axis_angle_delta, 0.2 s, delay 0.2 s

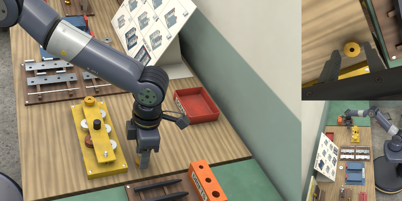R 603 -313 30, 0 0 -100, -13 -99 0, 42. Base. Camera 367 -879 719, 30 71 -64, 95 -31 10

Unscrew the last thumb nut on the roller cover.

position: -1.3 3.0 5.9; rotation: 0.00 0.00 -1.00 43.1
